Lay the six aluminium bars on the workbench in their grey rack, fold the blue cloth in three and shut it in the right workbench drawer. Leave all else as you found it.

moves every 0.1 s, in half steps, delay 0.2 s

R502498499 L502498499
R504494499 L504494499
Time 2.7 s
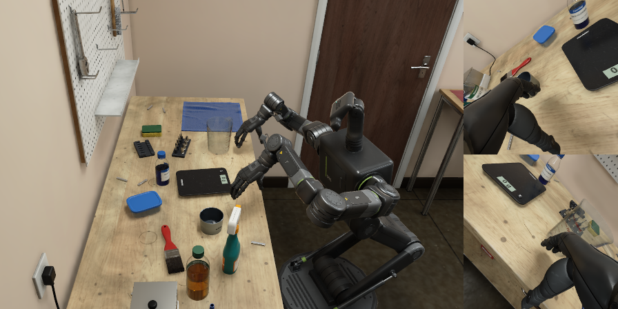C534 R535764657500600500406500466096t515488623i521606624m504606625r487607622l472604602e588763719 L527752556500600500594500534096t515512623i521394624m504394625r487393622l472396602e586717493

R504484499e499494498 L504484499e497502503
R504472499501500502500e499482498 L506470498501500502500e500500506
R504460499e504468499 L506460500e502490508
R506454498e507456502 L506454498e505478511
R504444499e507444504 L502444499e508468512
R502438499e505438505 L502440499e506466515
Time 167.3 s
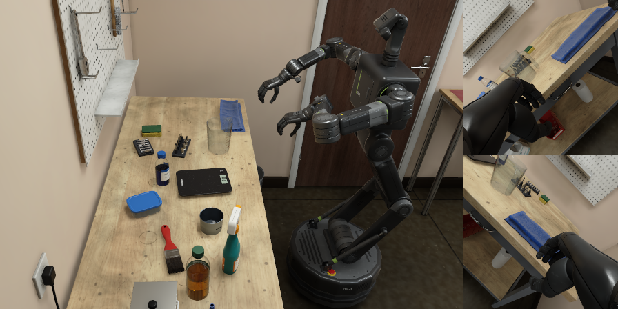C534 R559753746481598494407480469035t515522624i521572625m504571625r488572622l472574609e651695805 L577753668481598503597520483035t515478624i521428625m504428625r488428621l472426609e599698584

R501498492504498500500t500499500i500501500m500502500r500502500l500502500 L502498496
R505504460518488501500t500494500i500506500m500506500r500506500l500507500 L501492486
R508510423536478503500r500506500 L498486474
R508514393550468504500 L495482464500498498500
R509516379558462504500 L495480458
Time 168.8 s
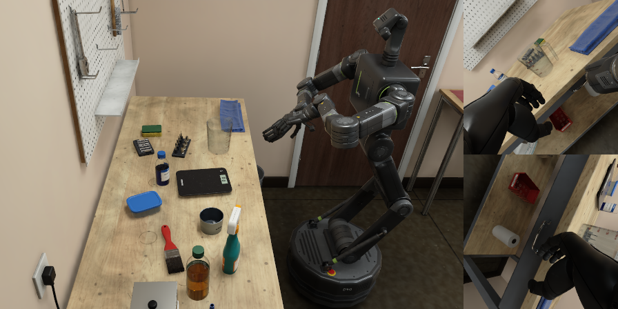C534 R564776694452559565448541425047t515516624i521578625m504577625r488578622l472580609e613738756 L574742645485599502598515485035t515478624i521428625m504428625r488428621l472426609e611688562

R493538488546444498500 L497474456
R490538495548444496500 L495474456500500498500
R486536497548446496500 L495474454500498496500
R484536499546446496500 L494474452e540478471
R482534503546444496500 L495474454500498498500
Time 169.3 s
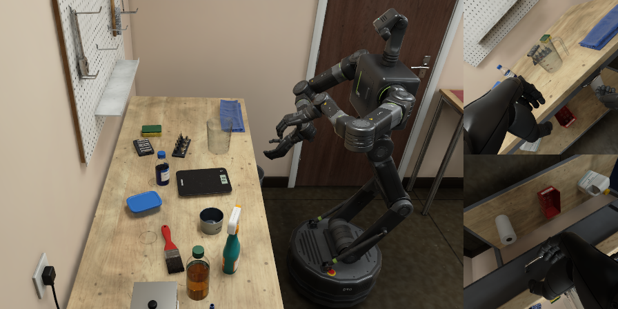C534 R562788685423530556481574435047t515516624i521578625m504577625r488578622l472580609e607737747 L572736633487599502598513486035t515478624i521428625m504428625r488428621l472426609e620683551

R481534508548444496500 L495476458
R479532508548444496500 L497478462500498498500
R477530508548444496500 L497480466
R477530508548444496500e475468494 L498484472
R479528508546448496500e477468492 L498486478500500498500
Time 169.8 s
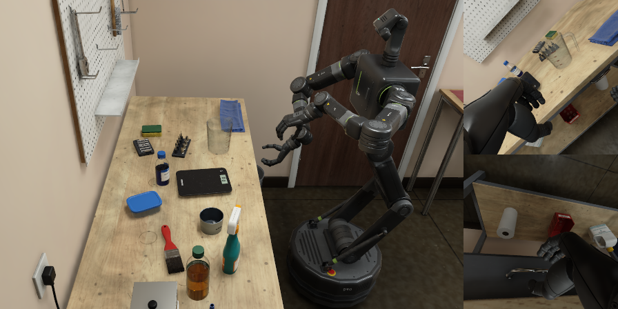C534 R555797684403515519509596472047t515516624i521578625m504577625r488578622l472580609e601730746 L570730621489599502599511487035t515478624i521428625m504428625r488428621l472426609e632679543

R486516505528468498500
R494506502510486499500 L502494498
R500500502
R502498502500500500500
hold
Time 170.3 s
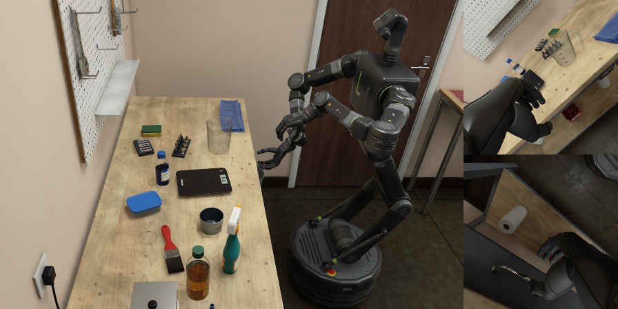C534 R551802684401515494515599501047t515516624i521578625m504577625r488578622l472580609e598726745 L570728617490600502599510488035t515478624i521428625m504428625r488428621l472426609e634679542

hold
hold
R502498504 L502498506
hold
hold
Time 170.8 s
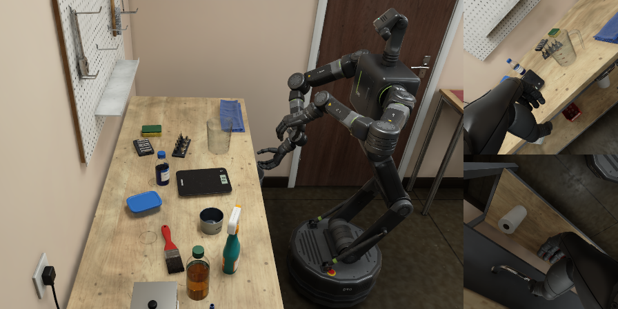C534 R551802684401515493515599501047t515516624i521578625m504577625r488578622l472580609e598726745 L570728617490600502599510488035t515478624i521428625m504428625r488428621l472426609e634679542

hold
R498498502t500504500i500497500m500498500r500497500l500496500
R484496501t500506500i500495500m500496500r500495500l500494500 L502498502
R468494500r500495500
R458494499t500504500i500495500m500496500r500495500l501494500
R454494500t500503500i500496500m500496500r500495500l501494500
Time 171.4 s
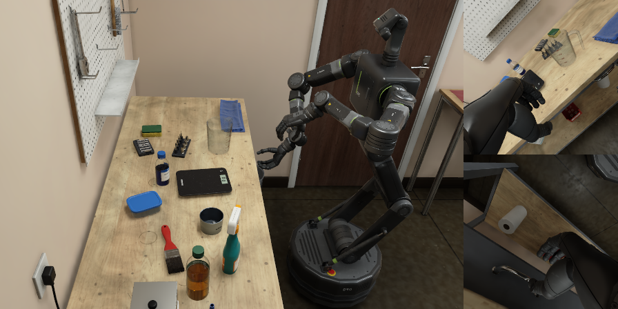C534 R549802684401515494515599501039t515520624i521574625m504575625r488575622l472576609e598725745 L570728617490600502599510488035t515478624i521428625m504428625r488428621l472426609e634679542

R456494499t500503500i500495500m500496500r500495500l500495500
R460494499498502500500t500503500i500495500m500496500r500495500l500495500
R468494498t500504500i500495500m500496500r500495500l500495500
R476494500t500504500i500495500m500496500r500495500l500495500
R488496501t500504500i500495500m500496500r500495500l500495500
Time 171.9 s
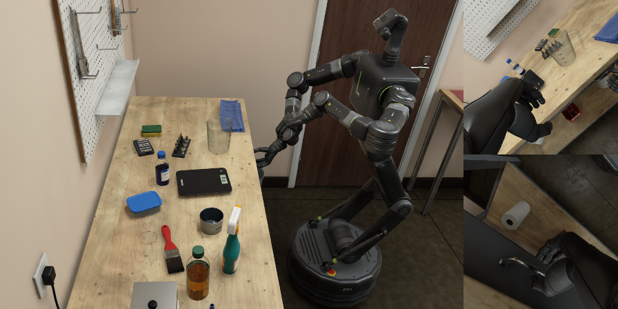C534 R539802684401515494515599501029t515524624i521568625m504569625r488568622l472569609e596724743 L570728617490600502599510488035t515478624i521428625m504428625r488428621l472426609e634679542

Rt500504500i500495500m500496500r500494500l500495500
Rt500504500i500495500m500496500r500499500l500495500
Rt500504500i499500500m500496500l500495500
Rt500504500i500501499m500496500l500495500
Rt499504500m500501500l500495500
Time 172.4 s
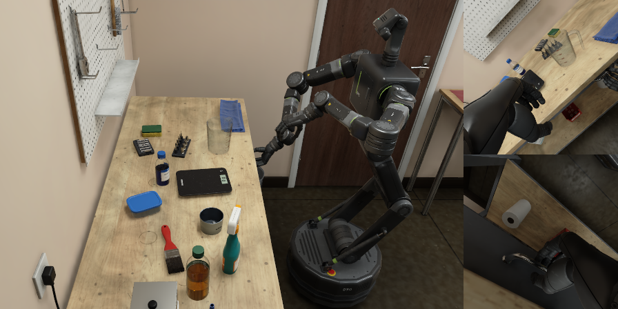C534 R536801683401515494515599501016t515531624i521561626m504563625r487562622l472560609e596723742 L570728617490600502599510488035t515478624i521428625m504428625r488428621l472426609e634679542

Rt499504500m500501500l500496500
Rt500504500i500501500
Rt500504500
Rt500504500i500501500
Rt500504500
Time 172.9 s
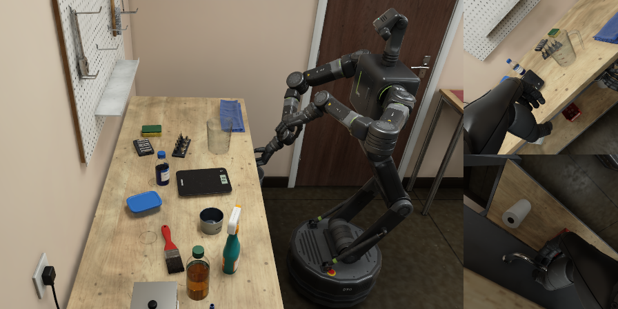C534 R536801683401515494515599501012t515536624i521563625m504563625r488563622l472554609e596723742 L570728617490600502599510488035t515478624i521428625m504428625r488428621l472426609e634679542

R502498502t500504500
R514498503t500505498i500498499m500498499r500498499l500505500
R528500504t502517493i499491498m500495498r500497499l500507500
R546500504t504529485i499485495m500491496r500495498
R561500505t504530484i499486495m500491496
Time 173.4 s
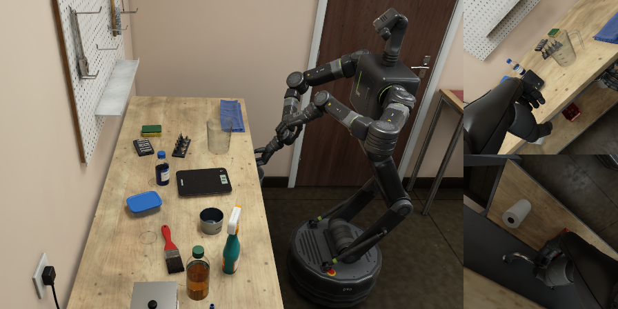C534 R537801684401515494514599501008t515540624i521563625m504563625r488562622l472556609e596723743 L570728617490600502599510488035t515478624i521428625m504428625r488428621l472426609e634679542

R573498504t503519489m500495498r500497499
R502498502t504517490
Rt504518490i500486495m501496499l501499500
Rt504518489r500499500
hold
